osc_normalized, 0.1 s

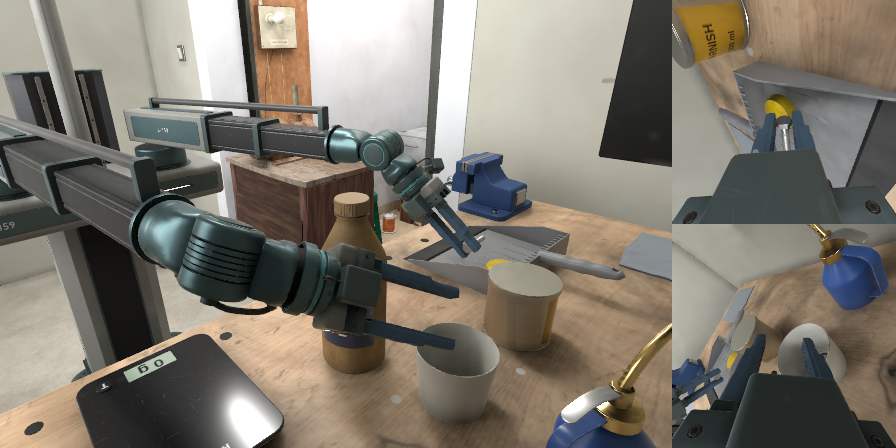R 1021 126 123, 47 78 -40, 37 -59 -72, 43. L 875 416 54, 67 25 -70, -72 1 -69, 18. Camera 1222 -193 386, -70 60 -39, 66 75 -3

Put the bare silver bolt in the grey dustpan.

[-0.007, -0.001, 0.065, 0.000, 0.000, 0.000, -0.07, 0.000, 0.000, 0.065, 0.000, 0.000, 0.000, 1.00]
